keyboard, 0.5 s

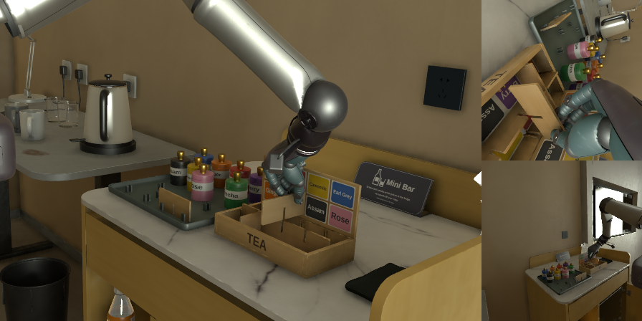R 113 325 993, 36 87 34, -72 3 69, 0, tips 15 39 124, 23 54 125, 4 52 126, -10 43 56, -21 39 53. Base. Camera 417, 1 25 97, 100 -5 0

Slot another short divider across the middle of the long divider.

> f11
